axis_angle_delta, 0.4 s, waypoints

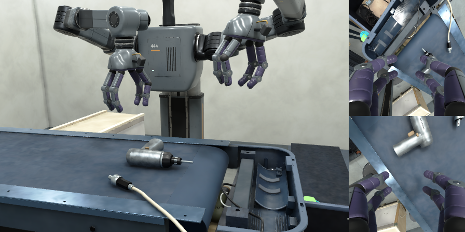R 626 55 369, 0 1 -100, 90 -44 0, 83, tips 22 -52 176, 22 51 176, -22 51 176, -22 -51 176. L 652 409 455, 10 -15 -98, 67 -72 18, 54, tips 22 40 176, 22 -33 175, -22 -33 175, -22 33 175. Camera 1568 538 582, -92 -32 -24, -32 95 -3

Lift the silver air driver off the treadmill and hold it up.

right position: 2.8 4.6 -2.1; rotation: 0.01 -0.01 -1.00 29.8; gripper: 8.4; thumb: 0.0 0.0 0.0; index: 0.0 0.1 0.0; middle: 0.0 0.1 0.0; ring: 0.0 -0.1 0.0
left position: 1.3 3.0 0.2; rotation: -0.18 -0.18 0.97 11.2; gripper: 6.0; thumb: 0.0 -0.1 0.0; index: 0.0 -0.7 0.1; middle: 0.0 -0.7 0.1; ring: 0.0 0.7 0.1
